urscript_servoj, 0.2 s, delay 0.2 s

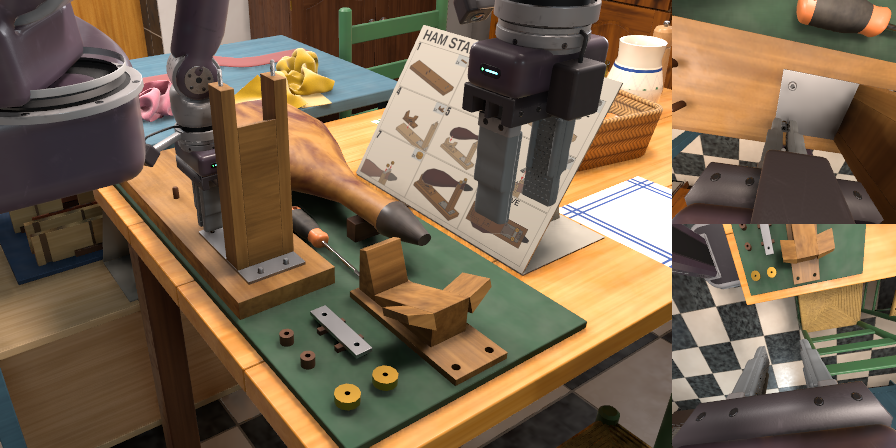R joints 33 14 33 100 -1 33 58, 353 -384 1069, -1 0 -100, 100 -1 -1, 44. L joints -13 49 45 99 0 -13 13, 301 131 827, -1 0 -100, -1 -100 0, 10. Torso joints 843. Base. Camera -29 -690 1310, 49 72 -50, 82 -57 -1
servoj([0.5829, 0.2417, 0.5824, 1.7521, -0.0119, 0.5745, 1.0041]) # right
rq_move(135) # right
servoj([-0.2332, 0.8637, 0.7879, 1.7249, -0.0022, -0.2309, 0.2232]) # left
rq_move(229) # left
set_torso([0.843])
set_base([0.000, 0.000, 0.0000])

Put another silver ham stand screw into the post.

servoj([-0.2351, 0.8828, 0.7891, 1.7080, -0.0012, -0.2353, 0.2239]) # left
rq_move(255) # left
set_base([0.000, 0.000, 0.0002])
